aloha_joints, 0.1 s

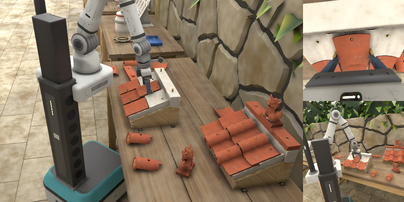R joints 81 19 138 17 17 -55, 134 -361 145, 10 -10 -99, -67 -74 1, 95. Torso joints 556. Base. Camera -952 -1118 880, 71 47 -53, 58 -82 4
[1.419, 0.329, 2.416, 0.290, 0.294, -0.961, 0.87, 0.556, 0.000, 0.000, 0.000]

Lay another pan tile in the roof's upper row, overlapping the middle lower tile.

[1.419, 0.326, 2.417, 0.288, 0.294, -0.960, 0.78, 0.556, 0.000, 0.000, 0.001]
